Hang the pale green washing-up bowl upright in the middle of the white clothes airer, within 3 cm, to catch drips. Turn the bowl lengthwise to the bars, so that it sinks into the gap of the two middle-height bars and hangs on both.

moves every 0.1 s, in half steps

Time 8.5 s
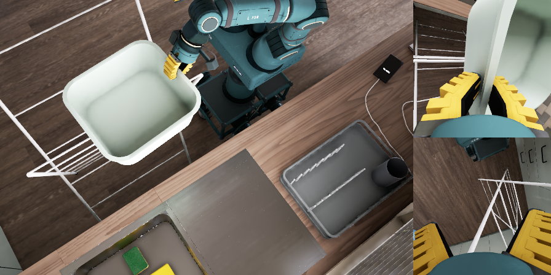C568 R484766498500600500537500407087e523717573 L488735395460586468433448447004e586717436

L416498580499506504500
L414500582499506504500
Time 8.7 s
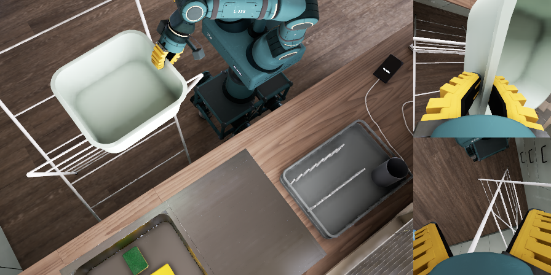C568 R484766498500600500537500407087e523717573 L479735403459585468433448448004e580718436

L417498581
L416500583497504503500
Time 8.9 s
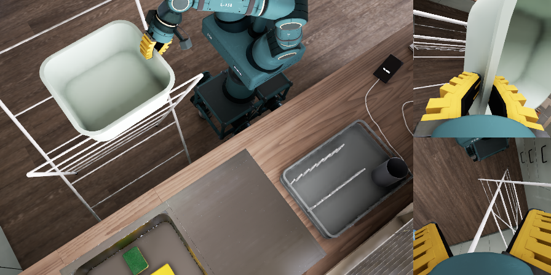C568 R484766498500600500537500407087e523717573 L470735411458585469432448448004e573718437

L416508580497506503500
L418522577
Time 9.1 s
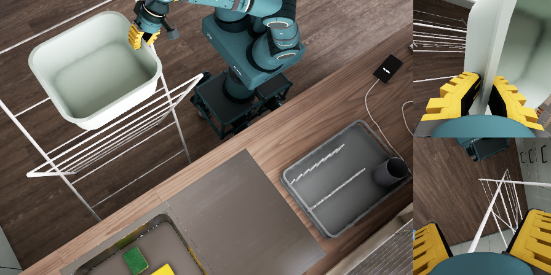C568 R484766498500600500537500407087e523717573 L462736420458585469431448450004e565720438

L428544570499504504500
L440568562499504504500
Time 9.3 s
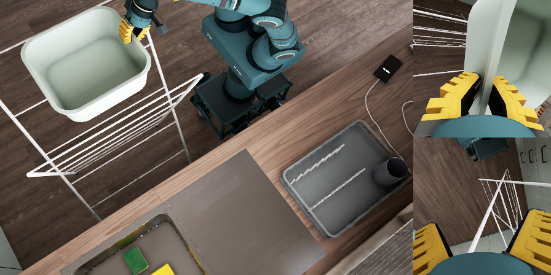C568 R484766498500600500537500407087e523717573 L454741427457585470431447451004e558721440

L461590543
L476606527
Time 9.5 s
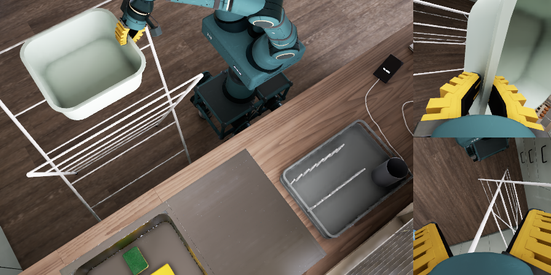C568 R484766498500600500537500407087e523717573 L451751431457585470430447451004e555722441

L488614516
L493616510
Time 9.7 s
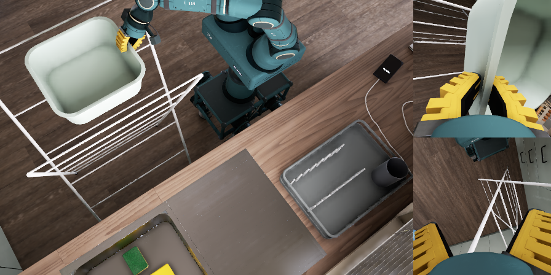C568 R484766498500600500537500407087e523717573 L449764432456585470430447451004e555723440

L495612509
L495612509
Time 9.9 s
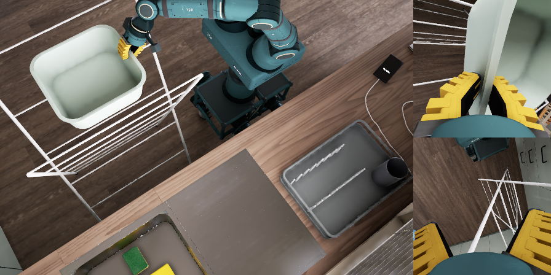C568 R484766498500600500537500407087e523717573 L449775433456585470430447451004e554723440

L495614509
L496606510
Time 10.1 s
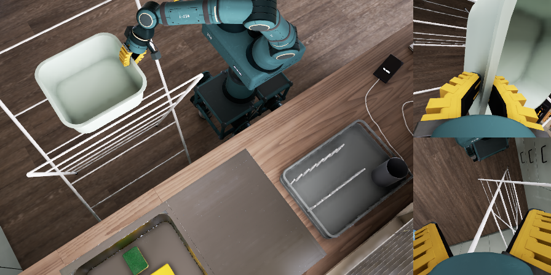C568 R484766498500600500537500407087e523717573 L448787434456585470430447451004e552725439

L498590509
L497558506
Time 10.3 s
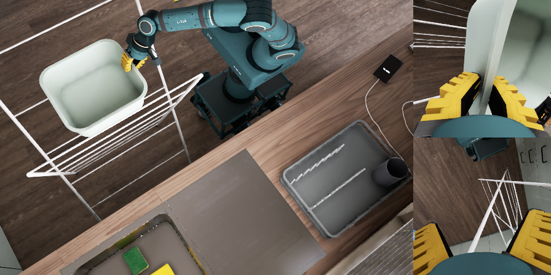C568 R484766498500600500537500407087e523717573 L448796435457585470430448451004e549726439

L500528503
L501508501
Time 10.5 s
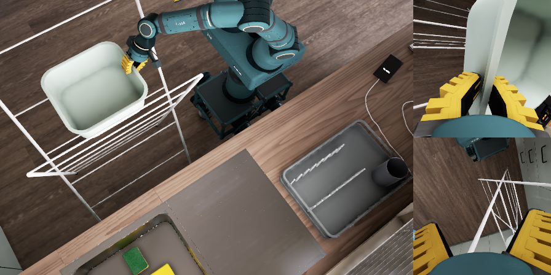C568 R484766498500600500537500407087e523717573 L448799435457585470430448451004e547727440

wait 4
L500496500
hold
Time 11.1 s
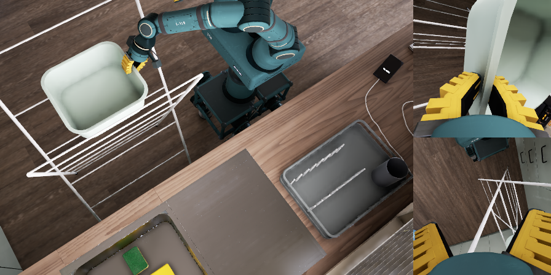C568 R484766498500600500537500407087e523717573 L448798435457585470430447451004e547727440

hold
hold
L500510500
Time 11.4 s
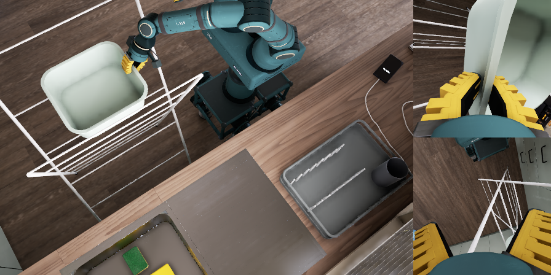C568 R484766498500600500537500407087e523717573 L448798435457585470430447451004e547727440

L501522499
L501528499
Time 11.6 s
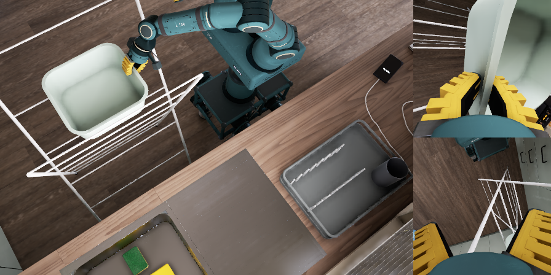C568 R484766498500600500537500407087e523717573 L448801435457585470430447451004e547727440

L501528499497500503500
L501528501
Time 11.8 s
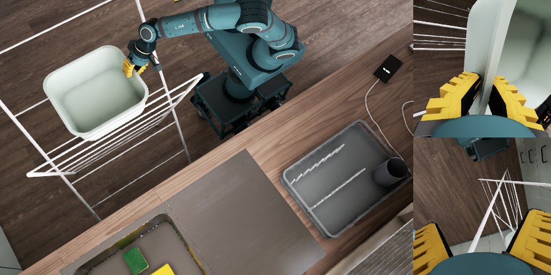C568 R484766498500600500537500407087e523717573 L448805435456585470430447451004e546728440

L501526501
L500528500
